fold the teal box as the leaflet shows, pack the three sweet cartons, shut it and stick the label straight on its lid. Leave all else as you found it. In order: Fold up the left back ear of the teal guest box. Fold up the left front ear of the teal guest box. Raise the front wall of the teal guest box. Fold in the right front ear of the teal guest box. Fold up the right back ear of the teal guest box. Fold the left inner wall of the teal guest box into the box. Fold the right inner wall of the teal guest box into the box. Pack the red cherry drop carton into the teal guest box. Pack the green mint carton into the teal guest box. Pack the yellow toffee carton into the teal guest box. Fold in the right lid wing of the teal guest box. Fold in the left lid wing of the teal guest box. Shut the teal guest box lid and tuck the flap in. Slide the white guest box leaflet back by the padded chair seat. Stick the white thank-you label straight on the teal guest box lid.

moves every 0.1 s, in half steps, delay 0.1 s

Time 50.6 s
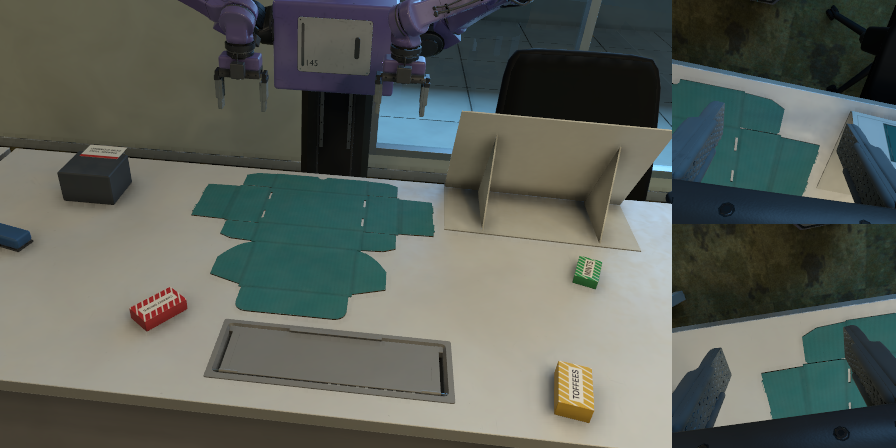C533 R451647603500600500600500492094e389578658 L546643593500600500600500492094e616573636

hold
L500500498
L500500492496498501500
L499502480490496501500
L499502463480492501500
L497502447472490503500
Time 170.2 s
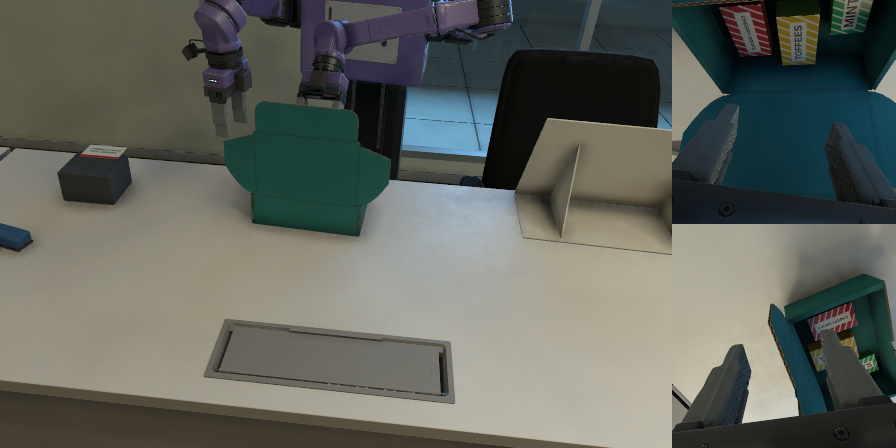C533 R456630535504600503536496593059e442581616 L496637560481577439589488456073e588576586

L492406558504538483500e517460518
L493412547504536483505e515468517
L495420536503536481500e512474514
L496428526503536481503e509484510
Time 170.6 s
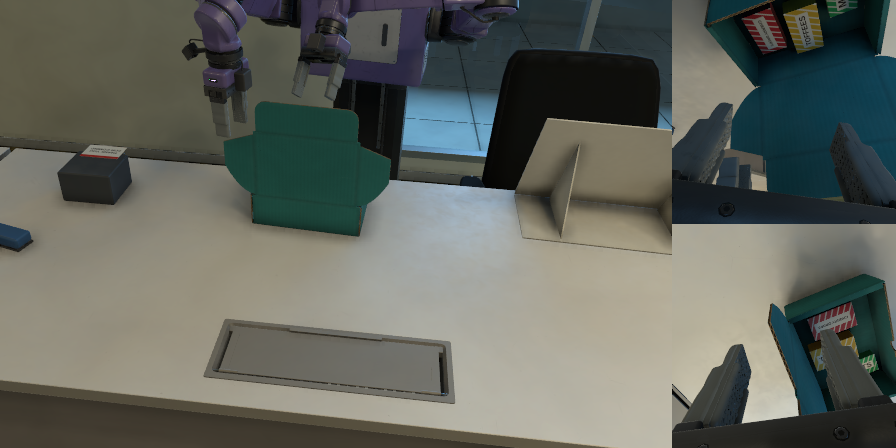C533 R456630535504600503536496593059e442582616 L495621569477581446575480437082e591570589

L495438514504538483500
L497446503502538483500
L499454488502538483500
L500462477502538483500
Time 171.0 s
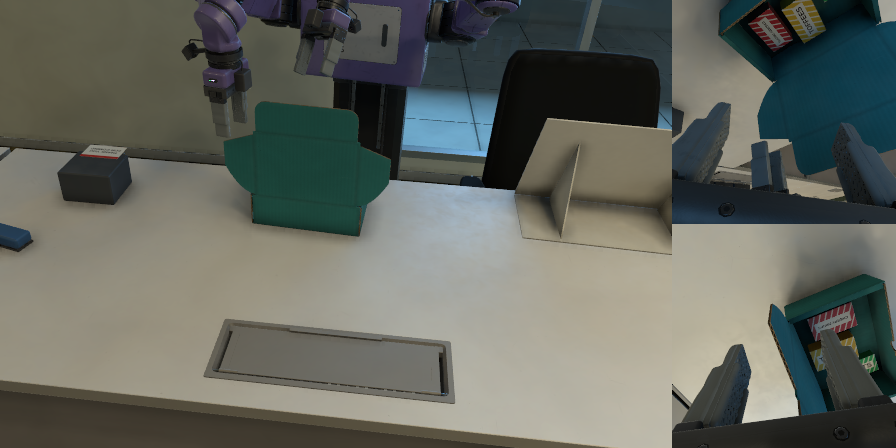C533 R456630535504600503536496593059e442582616 L494611570474584452558474423085e592569590

L503472462504536483500
L504480451504536483500e496528484
L505490437501538481500
L504498427501538481500
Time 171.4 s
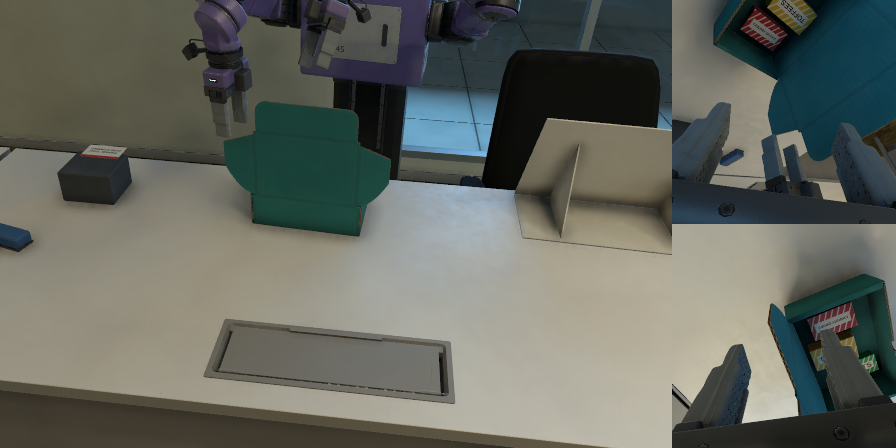C533 R456630535504600503536496593059e442582616 L494606564473587460536470412085e592572589

L506504418501538481500
L507508414502538483500e475536484
L508510409502538483500e469538485
L507510407502538483500e460534488
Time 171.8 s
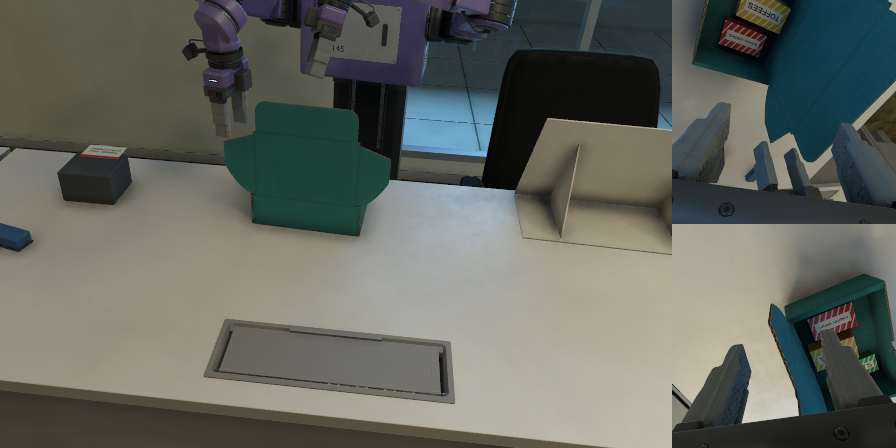C533 R456630535504600503536496593059e442582616 L495607547475591468508469405085e587579585

L507510407501538481500e451528494
L506508418500534484500
L505504447499522490500
hold
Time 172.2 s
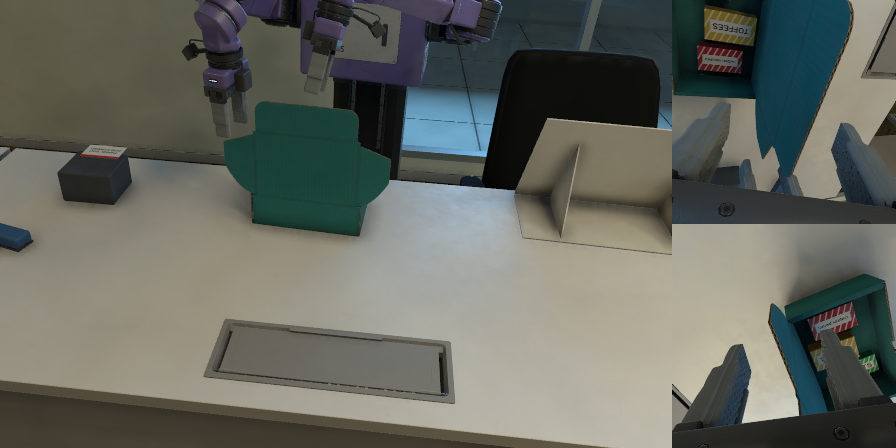C533 R456630535504600503536496593059e442582616 L496609533478594475485471405085e579583584

L501498496
hold
hold
hold
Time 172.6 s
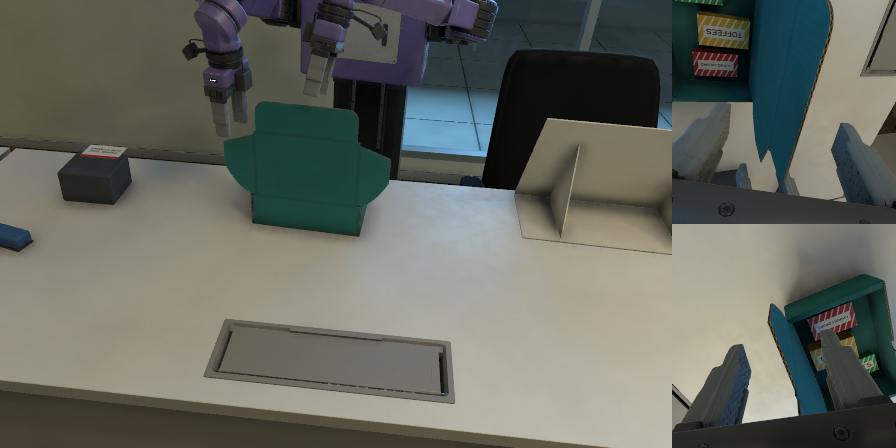C533 R456630535504600503536496593059e442582616 L497609532478594474484471406085e578583584

hold
hold
Re493516498
Re491526496
Re488534495
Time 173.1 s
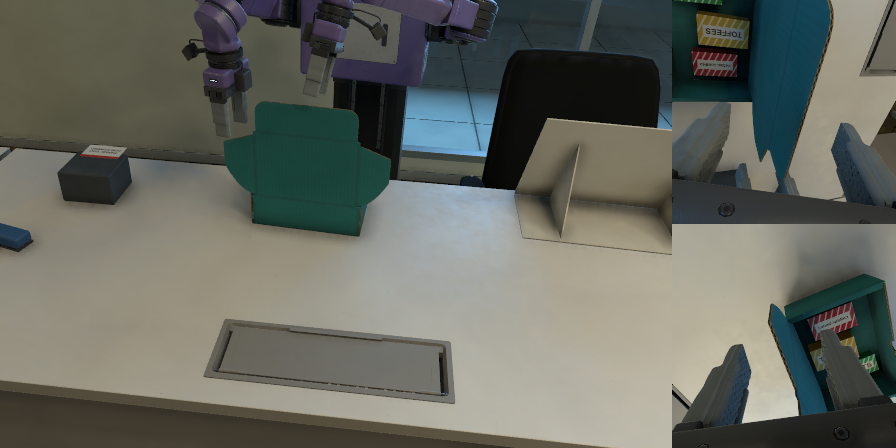C533 R456630535504600503536496593059e442583616 L497609532478594474484470406085e579583585

Re492532494
Re495530495
hold
hold
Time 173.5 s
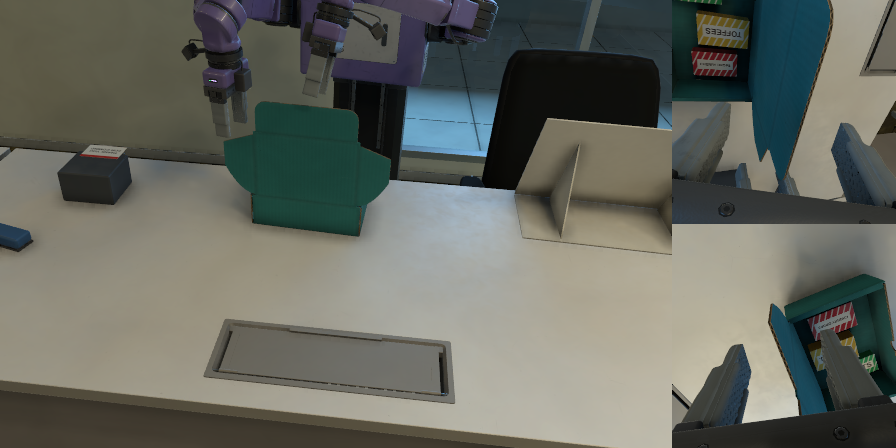C533 R456630535504600503536496593059e440588615 L496609532478594474484470406085e579583585

hold
hold
R500514500500500500491 L497518495500500500487
R500530502500500500481 L491536490500500500474
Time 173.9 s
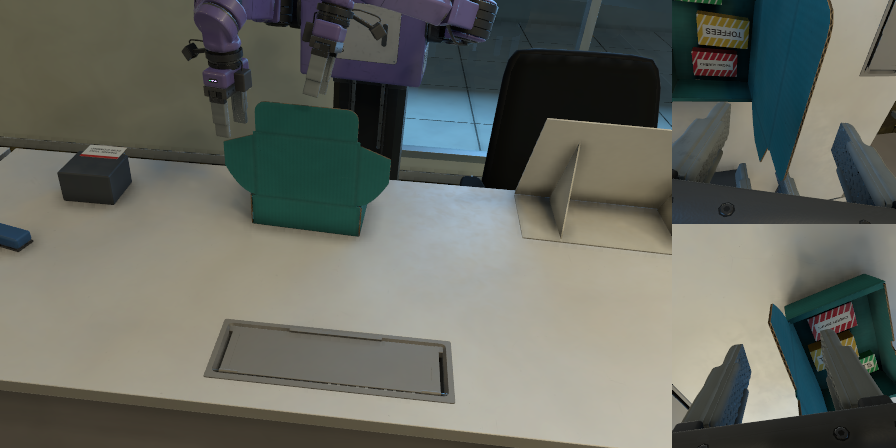C533 R456630535504600503536496593059e440589615 L496609532478594474484470406085e579583585

R500542502 L488552486
R500544502500500500490 L486552487498500500487
R503544503 L486552487
R501540504498502499500 L487548489e490528494
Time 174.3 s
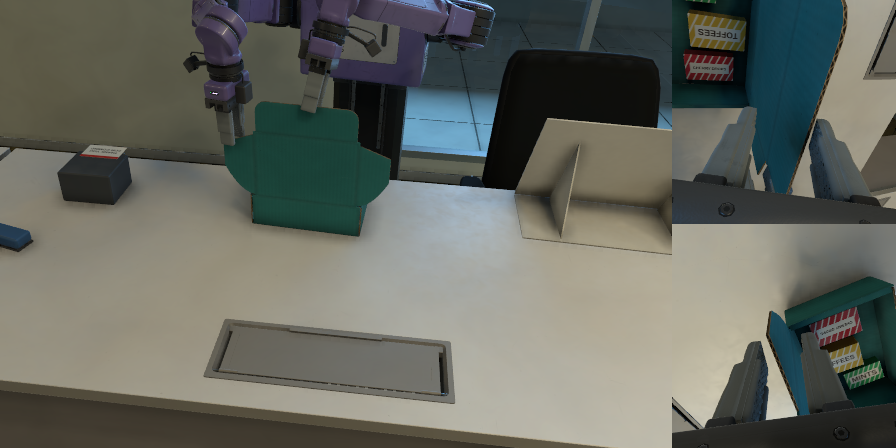C533 R456637535504600503536496593030e438592615 L494617530478594474485470406045e578586584

R500528502 L492534492
hold
R500504500500500500500 L500504498
R500500502500500500482 L502500500500500500467
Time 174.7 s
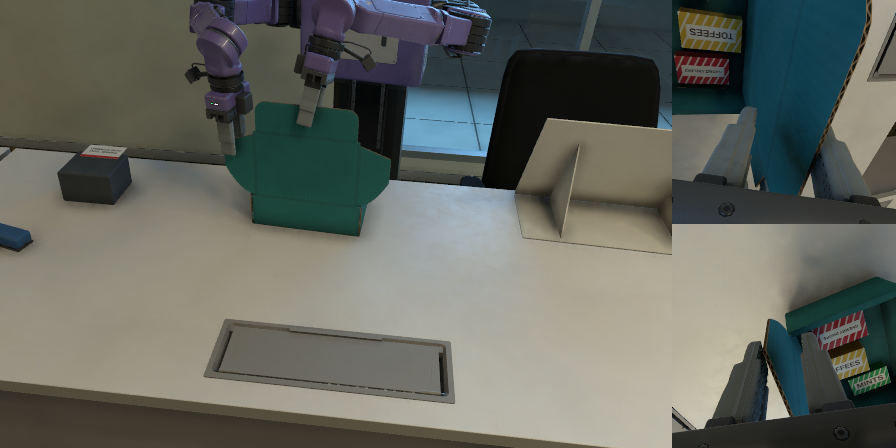C533 R456642535505600502537497593030e435594616 L493623528478594473484470406045e576590583

hold
hold
hold
hold
L500500500500500500497
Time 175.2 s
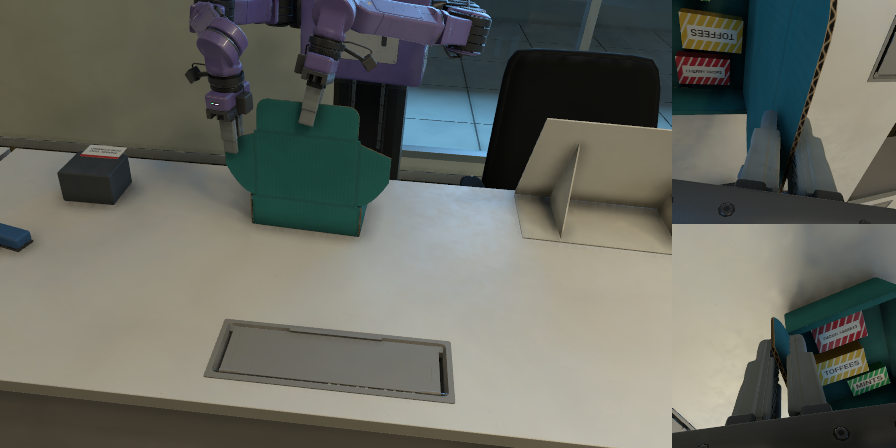C533 R456642536505600502537497593012e435594616 L493623528478594474484470406013e576590583

L500500500500500500496
hold
hold
hold
hold
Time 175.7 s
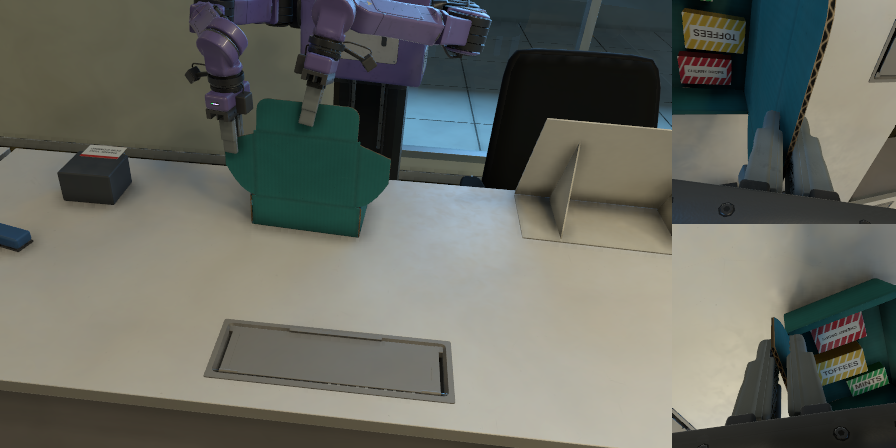C533 R456642536505600502537497593012e435594616 L493623528478594474484471406010e576590583

R502498500
L500498500498500500503
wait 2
L500500500498500500497
hold
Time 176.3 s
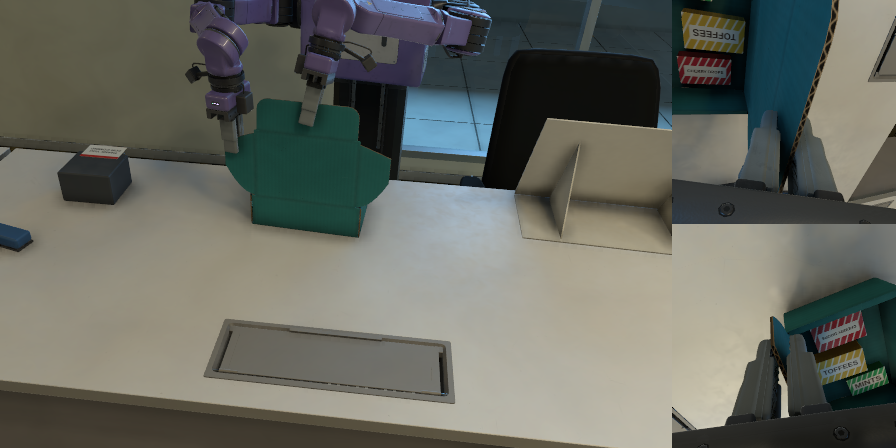C533 R456641535505600502537497593012e435594616 L493623528478594474484470406013e576590583

L500500500500500500496
hold
hold
hold
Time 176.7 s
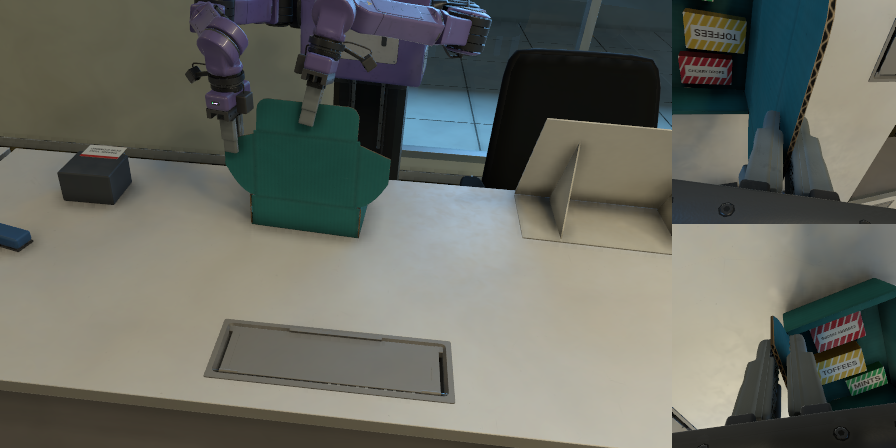C533 R456641535505600502537497593012e435594616 L493623528478594474484471406010e576590583

R500500500500500500497 L500500502482500502500
L501502506468500504497
R500500500500500500497 L502504510456500507507e560506493
Re501508498 L502504510454500507507e557508496
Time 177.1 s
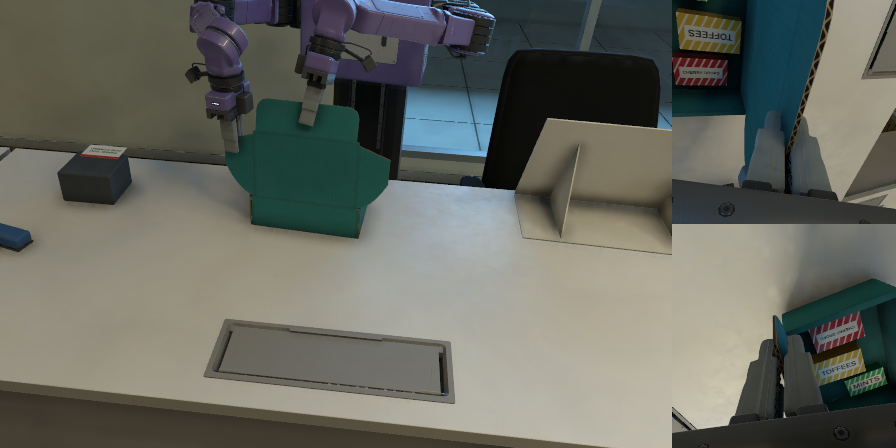C533 R456641535505600502537497593007e435594616 L493623529477590464485460410008e582590582

L501506510454500507500e551512497
L501508510454500506500
L502510510454500506500
L502510510454500506500
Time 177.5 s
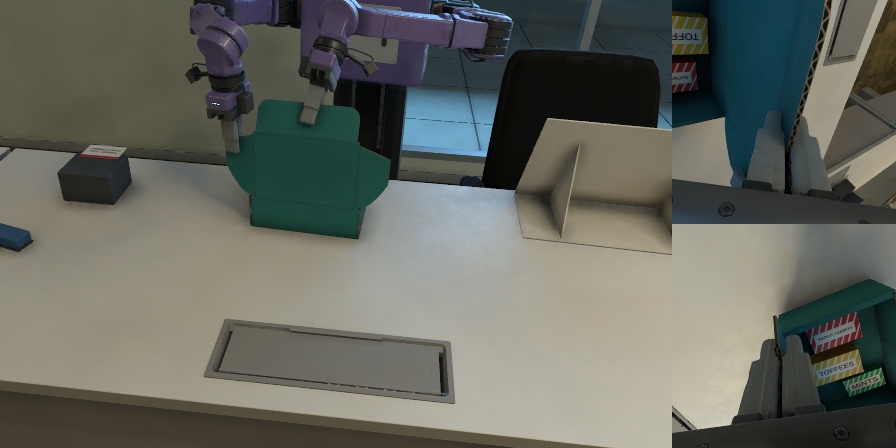C533 R456641535505600501536497593007e435595616 L493624530473575440488436424008e590591582

L502512508456500507500e527518499
L502512508464500505500
L507516513488500501500
L511520520514500498510
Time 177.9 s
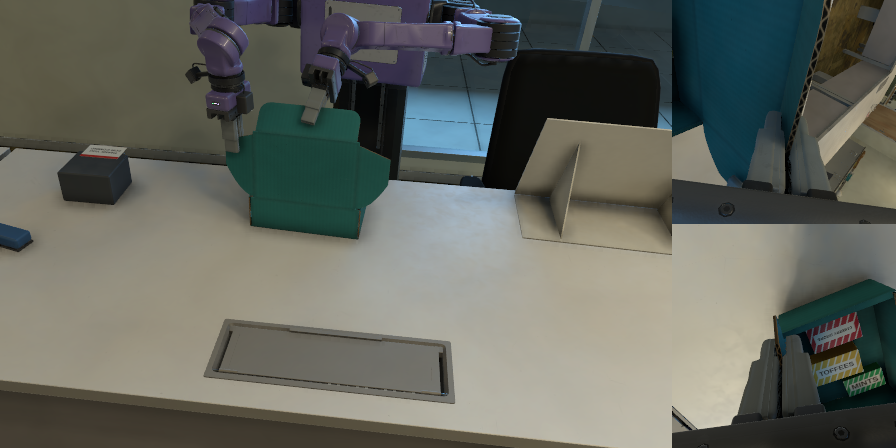C533 R456641535505600501536497593007e435595616 L494625532470558424490419442007e594594582

L514526531534500496509
R498500500 L514532540544500493532
L514536546548500492500e500500500
L509538545548500492519
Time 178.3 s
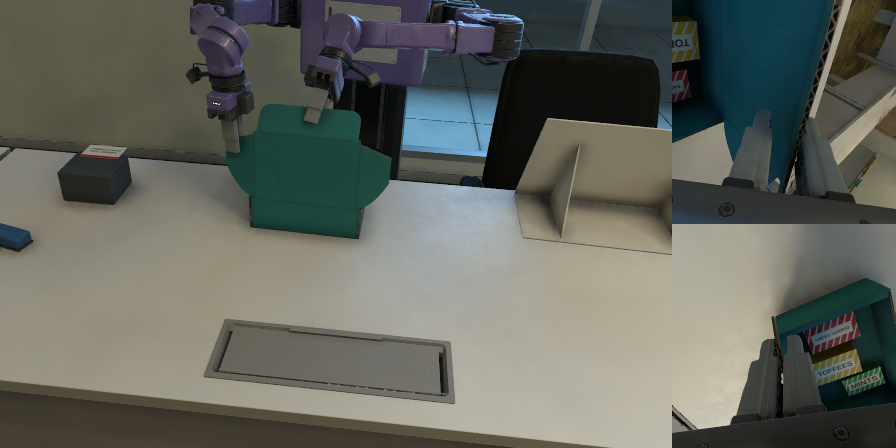C533 R456641535505600501536498593008e435595616 L495628536471568433489428431039e595592582

R496498501502502501500 L508542541549500492500
L508542531549500492509
L505538521551498491500
R498498499 L507530513549498492500e474512496
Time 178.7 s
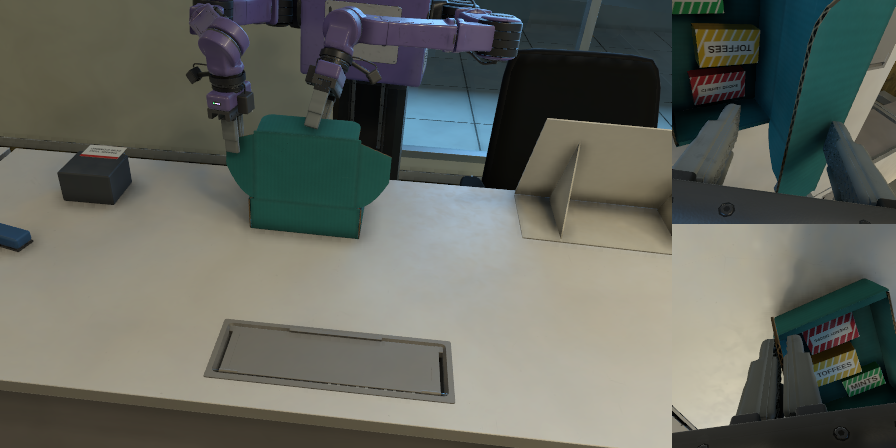C533 R456642536504600501536498593009e435595616 L497633543474585453486449415070e593592582

L519494501546498493500e481500499
L537456491538500495500e494486501
L553430482533498494500e501470506
L563424482530498495496
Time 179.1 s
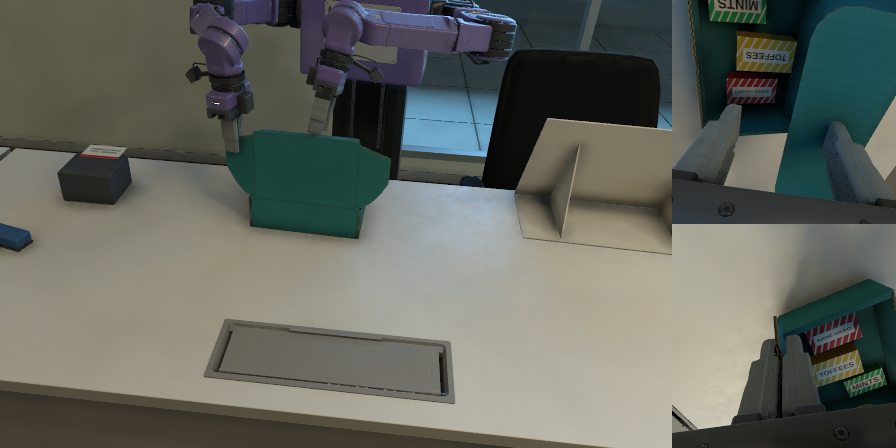C533 R456641535504600501536498593007e435595616 L501631543479595478484475405069e591591582

L578440489525494494500
L591460493519490493500
L603484490514486490500e556488510
L598500481514486488500e546496509
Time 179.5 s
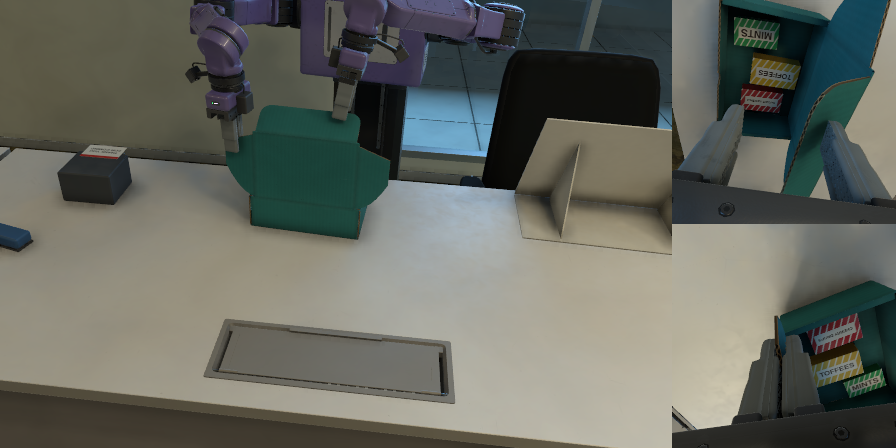C533 R456641535504600502537497593007e435595616 L512622541482598490486488402065e595586584

L580518459513484486500e515502502
L560530437515482486500e483506496
L541542417515480486497e445514487
L527544411515480486500e418520486
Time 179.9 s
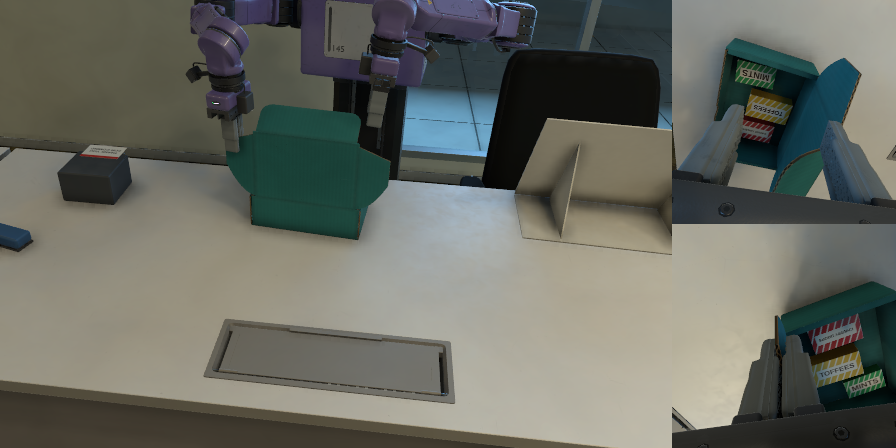C533 R456641536504600502537497593007e435595616 L527623535490599497495497400065e599586584

L516534434508486490500
hold
hold
L500500500
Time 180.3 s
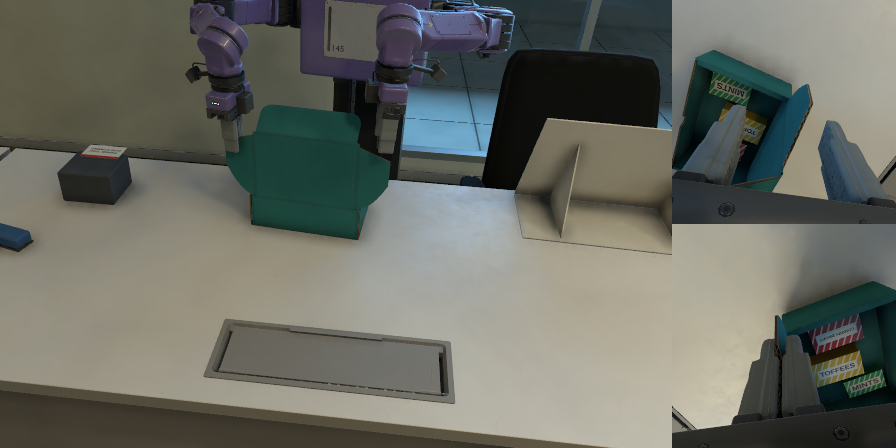C533 R456641535504600502537497593007e435594616 L531629523497600504504504400062e589589583

hold
L498500499500500500500
hold
L500500500
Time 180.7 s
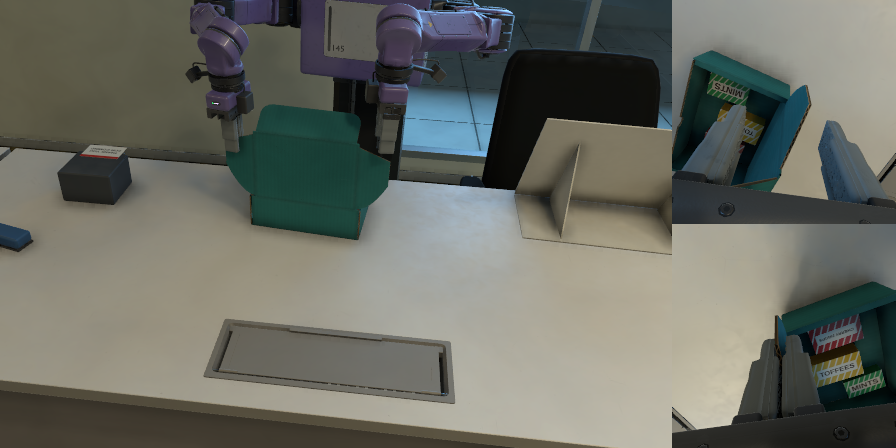C533 R456641535504600502537497593007e435595616 L531629523497600503504503400062e589589583

hold
hold
hold
L500516498498500500488
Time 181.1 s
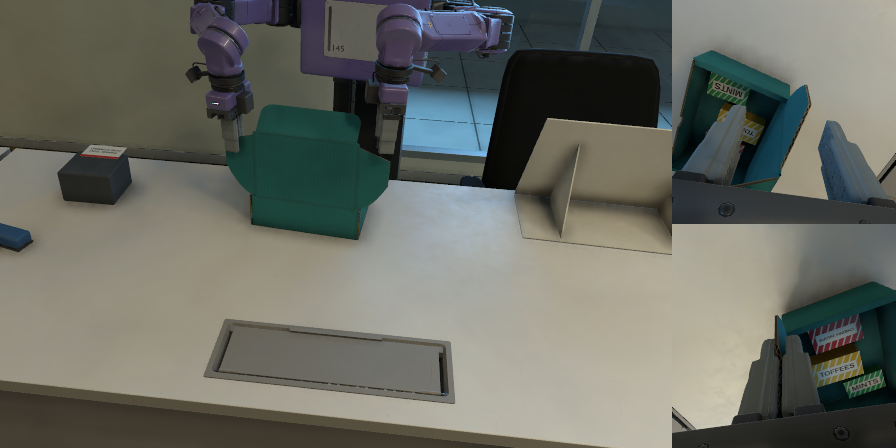C533 R456641535504600502537497593007e435595616 L531629523497600503504503400062e588589582

L499530494498502500478
L498544492496504501500
L498546490496504501490
L498546492496504501500
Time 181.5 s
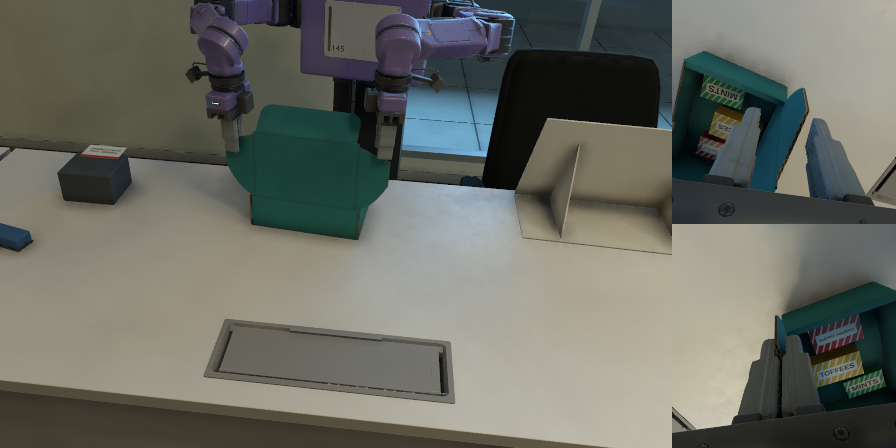C533 R456641535504600502537497593007e435595616 L531635522496600502503502400030e589591582

L498544492496504501500
L499532494496502501483
hold
L498502500500500500500
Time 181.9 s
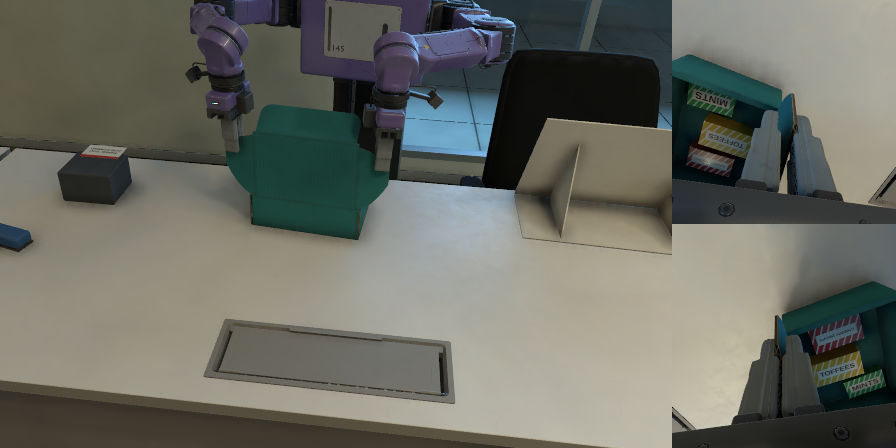C533 R456641535504600502537497593007e435595616 L531641521496600499501499400013e590594582

hold
hold
L500500500
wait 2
R503500505500514500500 L500500506500486500497
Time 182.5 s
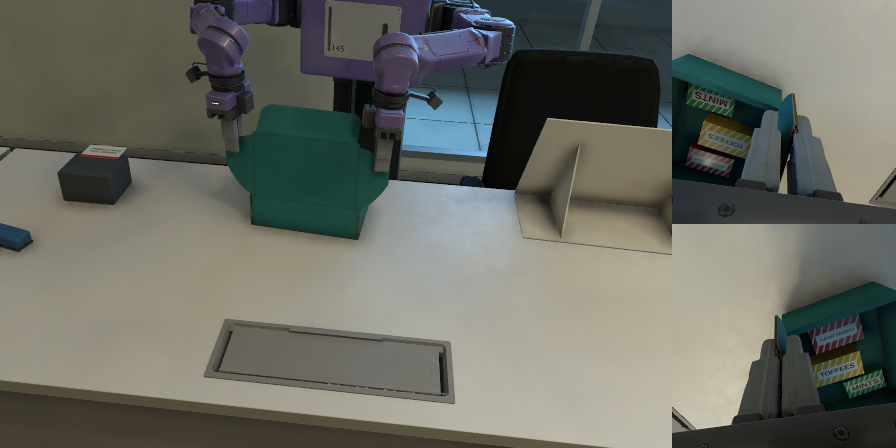C533 R456641535504600502537497593007e435595616 L530642521496600499501500400013e590594582

R507500511498530500500 L499500513500470500500e513498501
R510502514496542501500 L498500517500460500500e515498500
R510502514496544501500 L496500517500458500497
R512502514496544501500 L494500518500456500500
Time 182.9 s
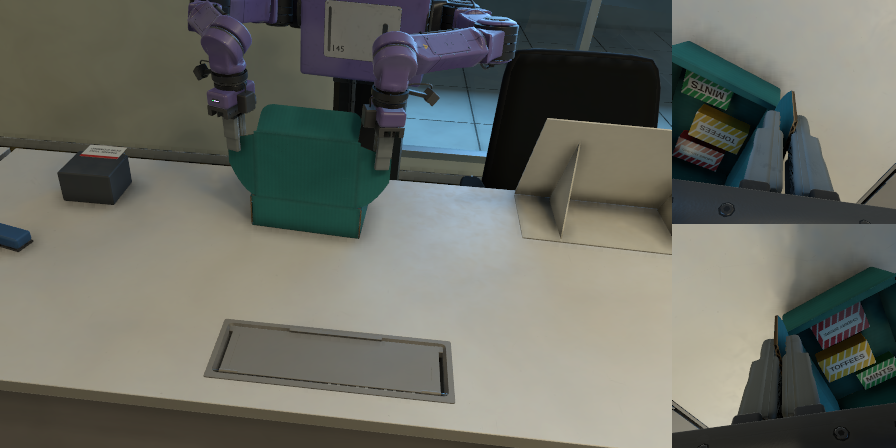C533 R457641537503600498555499583007e432593618 L530642523496600498521499402007e592594582

R512502514498544500500 L494500516500456500500
R513502511498544500500e488492509 L492500517500456500500
R515502511500544500500e493494506 L491500515500456500500
R515502511500544500500e493496506 L489500515500456502500
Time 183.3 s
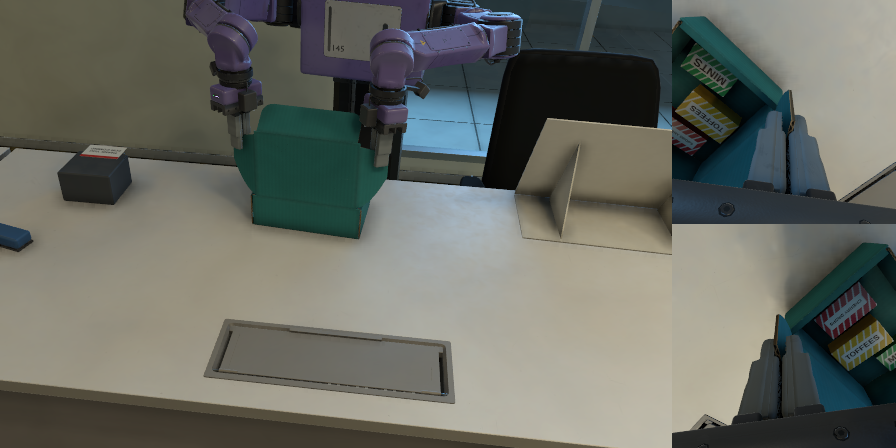C533 R459641540502600496576501566007e429591620 L529642526497600497547499412007e594591582

R517502510502544500500e500490502 L487500516502458501500
R519502510502544500500 L487500514502456500500
R518502508502544500500 L485500514502456500500
R520502505503542495500 L485500512505458505500
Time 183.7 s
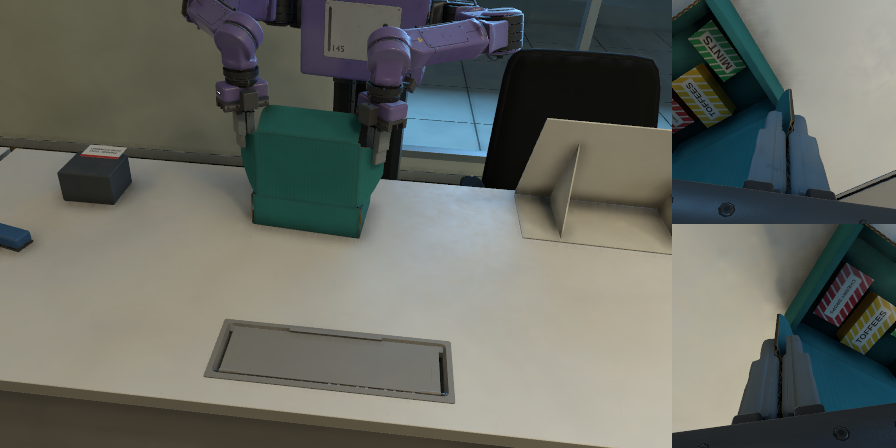C533 R461641541501600496590500543007e429589621 L528641528497600497568500427007e594589583

R520502505503540489500 L484500510509460510500
R519502503504536483500 L484500510512464515500e508506500
R519502503505534478500 L484500508513466519500
R517502502504534474500 L485500508512466522500
